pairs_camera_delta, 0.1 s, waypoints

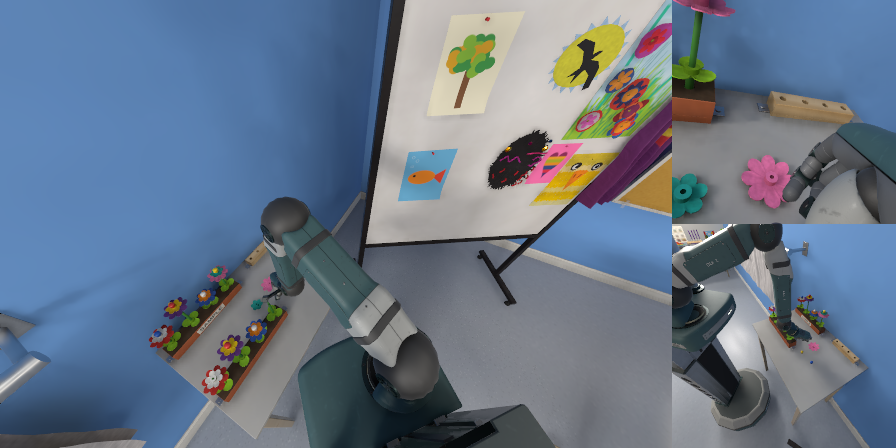R -255 281 931, -26 75 61, -41 -66 63, 11, tips 17 28 106, 17 66 108, 6 43 74. Base. Camera 962, 0 -67 -74

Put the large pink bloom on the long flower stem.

position x=-41 y=-21 z=+67 rotation rx=+3.3 ry=-0.8 rz=-6.2 grip=+1 thumb thumb_x=+1 thumb_y=+0 thumb_z=+1 index index_x=+0 index_y=+0 index_z=+0 middle middle_x=+0 middle_y=+0 middle_z=-1 | base forward=+1 left=+0 turn_left=+0.0
